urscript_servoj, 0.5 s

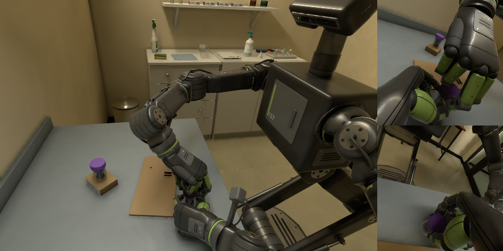R joints 88 -8 -85 55 122 -93 -88, 404 128 824, 0 -2 -100, -89 45 -1, 32, tips 15 24 124, 24 71 125, 6 71 125, -10 41 57, -21 40 52. L joints 23 68 -41 118 111 -26 21, 404 135 792, -17 -87 -46, -98 20 -1, 17, tips 16 -25 124, 15 -69 125, 7 -45 63, -10 -43 56, -22 -42 51. Torso joints 256. Base. Camera 500 518 1272, -18 -83 -53, -98 18 5
servoj([1.5374, -0.1362, -1.4814, 0.9625, 2.1282, -1.6295, -1.5324]) # right
rq_move(171) # right
set_thumb([0.015, 0.024, 0.124]) # right
set_index([0.024, 0.071, 0.125]) # right
set_middle([0.006, 0.071, 0.125]) # right
set_ring([-0.010, 0.041, 0.057]) # right
set_little([-0.021, 0.040, 0.052]) # right
servoj([0.3953, 1.1827, -0.7120, 2.0621, 1.9397, -0.4524, 0.3649]) # left
rq_move(211) # left
set_thumb([0.016, -0.025, 0.124]) # left
set_index([0.015, -0.069, 0.125]) # left
set_middle([0.007, -0.045, 0.063]) # left
set_ring([-0.010, -0.043, 0.056]) # left
set_little([-0.022, -0.042, 0.051]) # left
set_torso([0.256])
set_base([0.000, 0.000, 0.0000])

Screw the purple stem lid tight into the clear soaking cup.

servoj([1.6491, 0.1736, -1.6480, 1.5449, 1.9163, -0.9255, -0.4829]) # right
rq_move(211) # right
set_thumb([0.019, 0.060, 0.110]) # right
set_index([0.022, 0.053, 0.120]) # right
set_middle([0.005, 0.054, 0.119]) # right
set_ring([-0.010, 0.042, 0.056]) # right
set_little([-0.021, 0.042, 0.051]) # right
servoj([0.3947, 1.1828, -0.7120, 2.0606, 1.9403, -0.4529, 0.3641]) # left
rq_move(250) # left
set_thumb([0.017, -0.048, 0.117]) # left
set_index([0.019, -0.045, 0.117]) # left
set_little([-0.021, -0.042, 0.051]) # left
set_base([0.000, 0.000, 0.0001])
